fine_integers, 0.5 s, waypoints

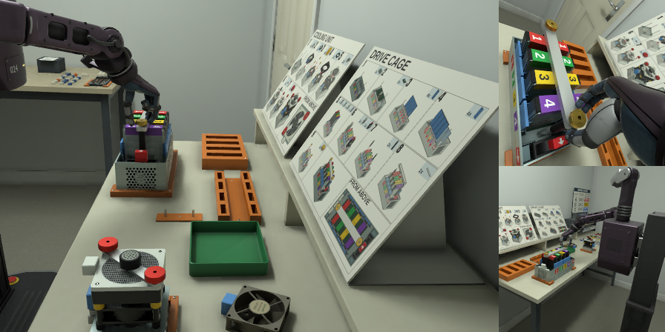R 453 -185 178, -1 -2 -100, 72 69 -2, 34, tips 12 16 104, 20 63 106, 5 62 106, -8 34 54, -18 33 49. Base. Camera 585 -1165 458, 12 92 -37, 99 -11 6
45318,-18489,17816,-12341,-28813,308,3436,1230,1556,10431,1976,6263,10563,526,6241,10552,-802,3433,5423,-1794,3305,4943,0,0,0

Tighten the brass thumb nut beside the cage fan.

45444,-18575,17792,2923,-31219,72,2189,1230,2155,10432,1978,5539,10568,527,5517,10557,-803,3437,5445,-1761,3315,4899,-1,-16,-1
